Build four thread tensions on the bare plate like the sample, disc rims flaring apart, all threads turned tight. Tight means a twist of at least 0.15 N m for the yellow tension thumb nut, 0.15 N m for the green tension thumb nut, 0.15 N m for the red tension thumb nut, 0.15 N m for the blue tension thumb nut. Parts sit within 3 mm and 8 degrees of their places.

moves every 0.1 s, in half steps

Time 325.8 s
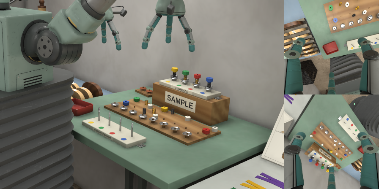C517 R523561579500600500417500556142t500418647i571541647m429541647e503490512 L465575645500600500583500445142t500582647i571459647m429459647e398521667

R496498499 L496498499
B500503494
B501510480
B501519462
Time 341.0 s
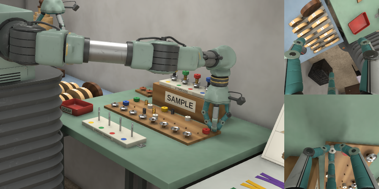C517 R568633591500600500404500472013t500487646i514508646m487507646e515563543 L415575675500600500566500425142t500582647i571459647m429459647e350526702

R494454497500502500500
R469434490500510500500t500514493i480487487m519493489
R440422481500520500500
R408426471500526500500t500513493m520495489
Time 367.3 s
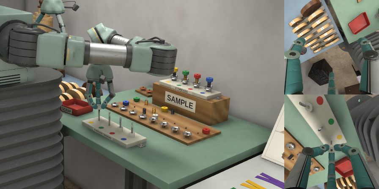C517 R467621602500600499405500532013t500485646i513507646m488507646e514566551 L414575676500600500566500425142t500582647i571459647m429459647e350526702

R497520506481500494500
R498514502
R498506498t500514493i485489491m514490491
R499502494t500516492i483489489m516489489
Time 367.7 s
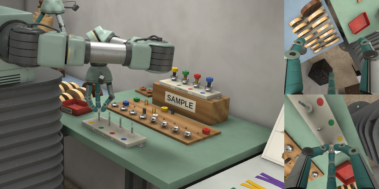C517 R467624603502600491405505532013t500484646i513507646m489506646e513566557 L414575676500600500566500425142t500582647i571459647m429459647e350526702

R499502494t500512494i488491493m511491493
R501502496
Rt500513494i487491492m513491492
R498500498t500515493i485490491m515490491
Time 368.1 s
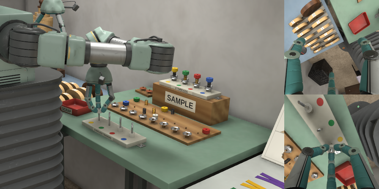C517 R467625602502600491405505532014t500484646i513507646m488506646e513567556 L414575676500600500566500425142t500582647i571459647m429459647e350526702

Rt500516492i484489490m516490490
hold
Ri484488489m517489489
Ri483488489
R499502496506500501500
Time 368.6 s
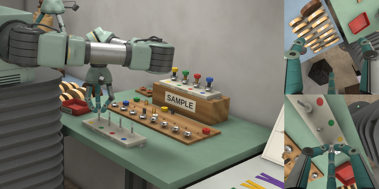C517 R467625602502600491405505532013t500484646i513507646m488506646e513567556 L414575676500600500566500425142t500582647i571459647m429459647e350526702

R499510494516500503500
R501520492520500504500
R501532492
R501534496508500501500
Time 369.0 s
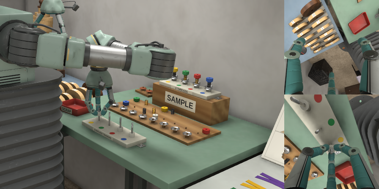C517 R467628602501600499405501532013t500485646i513507646m488506646e514570551 L414575676500600500566500425142t500582647i571459647m429459647e350526702

R499530496t500517491m518488488
R498520498
hold
hold
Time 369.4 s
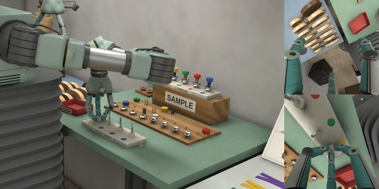C517 R467632602500600500405500532013t500485646i513507646m488506646e514573550 L414575676500600500566500425142t500582647i571459647m429459647e350526702

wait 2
R498496498t500509496i491493495m509494495
R498494498t500501500i499500500m501500500
R498492498t500499500i501501500m499501500
R500488498t500497500i502501500m498501500
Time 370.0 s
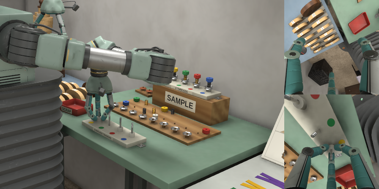C517 R467632602500600500405500532016t500483647i514508647m486507647e514573550 L414575676500600500566500425142t500582647i571459647m429459647e350526702

R500472498t500497499i503501499m497501499
R500452498t500494500i505502500m494503500
R498432498t500496500m495503500
R506424501500496500500
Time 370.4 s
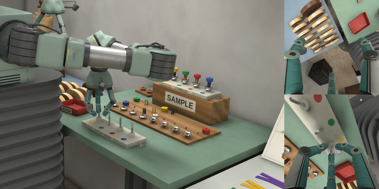C517 R468626602501600500405500532027t500478647i518510646m482510647e514569550 L414575676500600500566500425142t500582647i571459647m429459647e350526702

R537434511500476500500i502501500
R577454522500454500500m499501500
R608474530500438500500
R624488535500430500500
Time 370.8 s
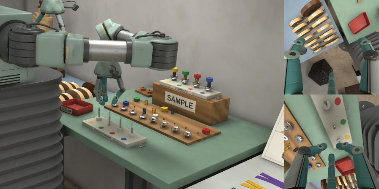C517 R477617605500600500401500513030t500477647i520511646m480511647e515561547 L414575676500600500566500425142t500582647i571459647m429459647e350526702

R628498536500426500500
R629504538500426500500
R629512538500426500500
R627518538502426498500
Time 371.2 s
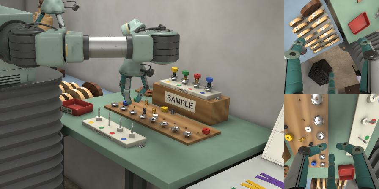C517 R498618612499600499404499472030t500477647i520511646m480511647e516556544 L415575676500600500566500425142t500582647i571459647m429459647e350526702

R620532534502424498500
R608542530502428498500
R574542520500448498500
R539534509
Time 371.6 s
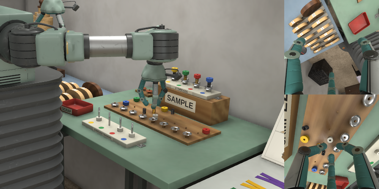C517 R516624617499600500422499438030t500477647i520511646m480511647e515556547 L415575676500600500566500425142t500582647i571459647m429459647e350526702

R512520502
hold
hold
hold
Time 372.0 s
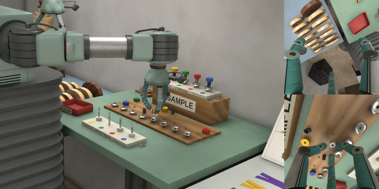C517 R518627618500600500425500434030t500477647i520511646m480511647e515558548 L414575675500600500566500425142t500582647i571459647m429459647e350526702

hold
R499516496
R499532492
R499538492
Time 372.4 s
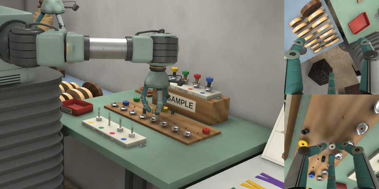C517 R518630617500600500425500434030t500477647i520511646m480511647e515559548 L414575676500600500566500425142t500582647i571459647m429459647e350526702

R499530494
R499518496
hold
hold
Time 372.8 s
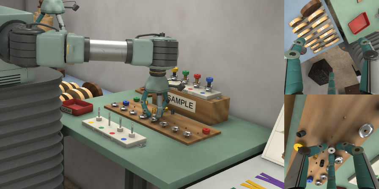C517 R518633617500600500425500434030t500477647i520511646m480511647e515561547 L415575676500600500566500425142t500582647i571459647m429459647e350526702

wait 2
Rt500505500i496498500m504498500
hold
Rt500505500m504498500
Rt500505500i496498500m505498500
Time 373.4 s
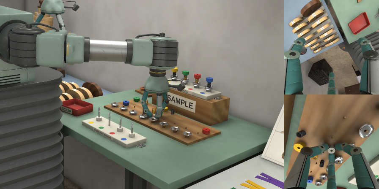C517 R518633617500600500424500434022t500482647i517509646m483509647e515562547 L415575676500600500566500425142t500582647i571459647m429459647e350526702

Rt500505500i496498500m504498500
Rt500505500i496498500m505497500
Rt500503498i497498498m504498498
Rt500508495i490494494m511493493
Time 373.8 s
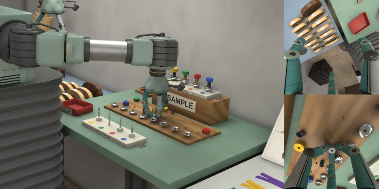C517 R518633617500600500424500434016t500486647i515508647m486509648e515561547 L414575675500600500566500425142t500582647i571459647m429459647e350526702

Rt500514492i483490489m518489488
Rt500516492i481489488m520488487
R498494500
R498488500i482491489
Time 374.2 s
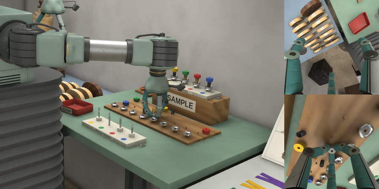C517 R518633617500600500424500434013t500487646i513507645m487508646e515562547 L415575676500600500566500425142t500582647i571459647m429459647e350526702

R498476500
R498462498500498500500
R487442492500512500500
R469422478500534500500
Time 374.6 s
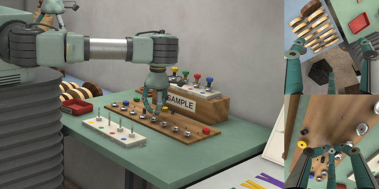C517 R518628617500600500424500435013t500487646i513507645m487508646e515559547 L415575676500600500566500425142t500582647i571459647m429459647e350526702

R444418463500554500500
R420426449500566500500
R404446437500572500500
R393464429500574502500
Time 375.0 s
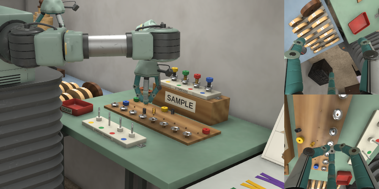C517 R507617610500600500407500463013t500487646i513507645m487508646e516554540 L414575675500600500566500425142t500582647i571459647m429459647e350526702

R389478427500574502500
R387488426500574502500
R387500428500574500500
R391514429500576500500e501530482
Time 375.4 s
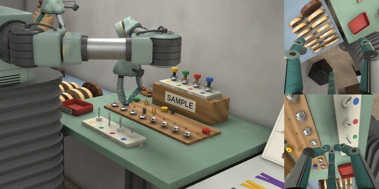C517 R489614598500600500400500504013t500487646i513507645m487508646e516557533 L415575675500600500566500425142t500582647i571459647m429459647e350527702

R409522441500562502500e499534492 Le504502501
R444524463500540502500
R475518483
R491512494
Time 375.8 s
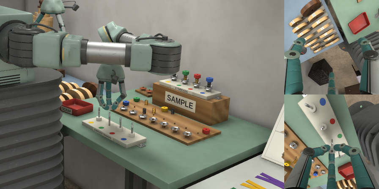C517 R478618591500600501405500530013t500487646i513507645m487508646e516561532 L414575675500600500566500425142t500582647i571459647m429459647e350527702

Ri482492490m520488487
hold
hold
R501500496
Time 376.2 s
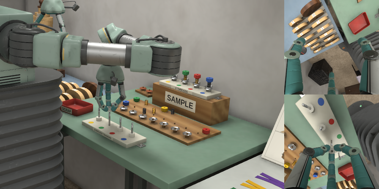C517 R477619591500600500405500532013t500487646i513508645m486508646e516562532 L415575675500600500566500425142t500582647i571459647m429459647e350527702

R501502496
R503508496
R500512498
hold
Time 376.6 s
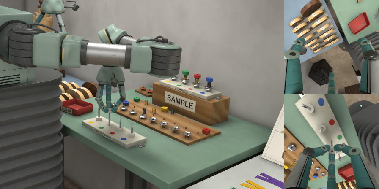C517 R478620590500600500405500532013t500487646i513508645m486508646e516563531 L415575675500600500566500425142t500582647i571459647m429459647e350527702

hold
hold
hold
R498508502490500498500
R497518506480502496500
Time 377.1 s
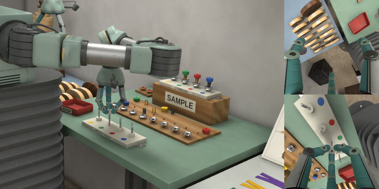C517 R478621590500600499405500532013t500487646i513508645m486508646e516563532 L414575675500600500566500425142t500582647i571459647m429459647e350527702

R497520506481502494500
R497514504
R498506500
R499502496500500500500
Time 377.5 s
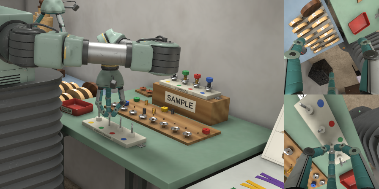C517 R478624591502600491405505532013t500487646i513507645m487508646e516563539 L415575676500600500566500425142t500582647i571459647m429459647e350527702

R499502496
R498504498
hold
hold
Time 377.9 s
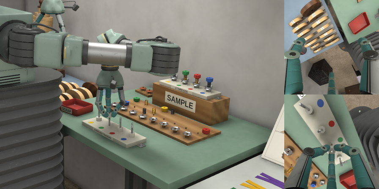C517 R478624591502600491405505532013t500487646i513508645m487508646e516563538 L414575675500600500566500425142t500582647i571459647m429459647e350527702

R498498498
R498492498
R498492500
R498494502
R496498501
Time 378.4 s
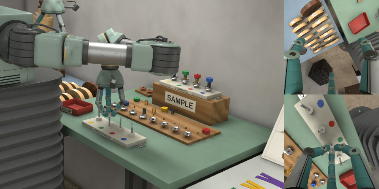C517 R478624591502600491405505532013t500487646i513507645m487508646e516563538 L415575676500600500566500425142t500582647i571459647m429459647e350527702

R498502500
R498502498
R499502496
R498504498
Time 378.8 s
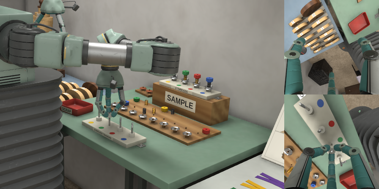C517 R478624591502600491405505532013t500487646i513508645m487508646e516563538 L414575675500600500566500425142t500582647i571459647m429459647e350527702

hold
R498504498
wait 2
R500498498
R500492500
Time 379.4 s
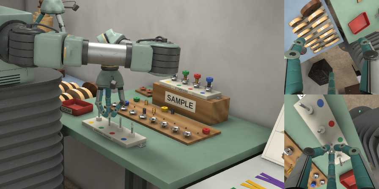C517 R478624591502600491405505532013t500487646i513508645m487508646e516563538 L414575676500600500566500425142t500582647i571459647m429459647e350527702

hold
R500494502
R500498502
R500502500
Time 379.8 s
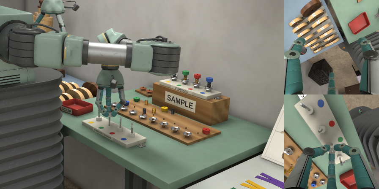C517 R478624591502600491405505532013t500487646i513508645m487508646e516563538 L415575675500600500566500425142t500582647i571459647m429459647e350527702

R500502498
R501502496
R500504498
hold
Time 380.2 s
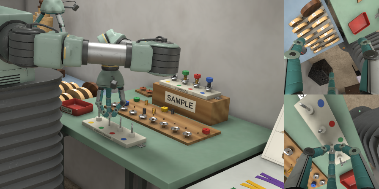C517 R478624591502600491405505532013t500487646i513508645m487508646e516563538 L414575676500600500566500425142t500582647i571459647m429459647e350527702

R498504500
hold
hold
hold
R501506496510500502500
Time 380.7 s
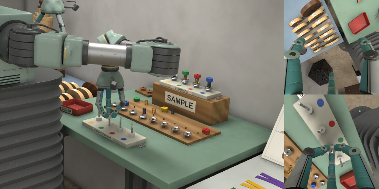C517 R478625591502600491405505532013t500487646i513508645m487508646e516564538 L415575675500600500566500425142t500582647i571459647m429459647e350527702

R501514494520500504500
R501528494520500504500
R499534494
R498532498
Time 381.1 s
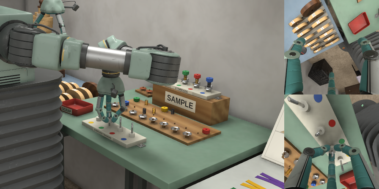C517 R478630590500600500405500532013t500487646i513508645m486508646e516568532 L414575675500600500566500425142t500582647i571459647m429459647e350527702

R498524498
hold
hold
hold
hold
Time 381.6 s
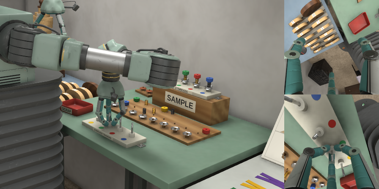C517 R478632590500600500405500532013t500487646i513508645m486508646e515570531 L414575675500600500566500425142t500582647i571459647m429459647e350527702

Rt500507496i491496496m511494494
R498496498t500499500i499500500m501500500
R498492498t500498500i501501500m499501500
R500486500t500498500i502501500m498501500
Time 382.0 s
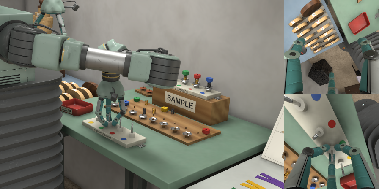C517 R478632590500600500405500532017t500485646i514509646m484509647e515570531 L415575676500600500566500425142t500582647i571459647m429459647e350527702

R500466500t500497500i503502500m498501500
R500444500t500491500i507504500m494504500
R498422500t500490500i508504500m493504500
R498414498i506502500m495503500
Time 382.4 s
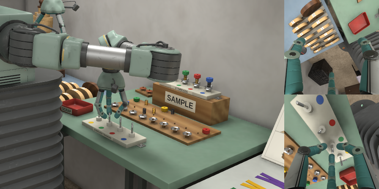C517 R478623590500600500405500532033t500476646i521513646m479513647e516566531 L415575675500600500566500425142t500582647i571459647m429459647e350527702

R496434497
hold
R498484498
hold
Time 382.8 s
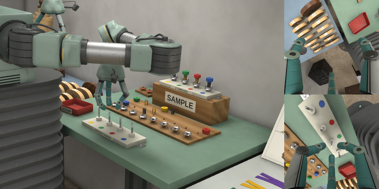C517 R478617590500600500405500532036t500474646i523513646m477513647e516561531 L414575675500600500566500425142t500582647i571459647m429459647e350527702

Ri500501501
R498498500
hold
Rt500499501m499500500
Rt500491503i507504502m493504502
Rt500478505i522513505m477513505
